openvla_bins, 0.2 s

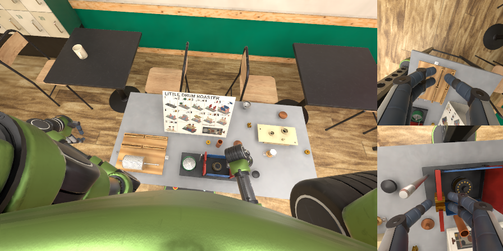R 253 221 875, -8 41 91, -99 -11 -3, 29, tips 0 -23 145, 12 23 146, -12 22 147. L -527 50 771, 0 40 91, -9 -91 40, 15, tips 0 17 145, 12 -16 147, -12 -16 147. Base. Camera 1007, 0 -41 -91

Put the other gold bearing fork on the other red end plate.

129 113 113 128 128 128 58 128 128 128 128 128 128 128 128 128 128 128 128 128 128 128 31 128 128 128 128 128 128 128 128 128 128 128 128
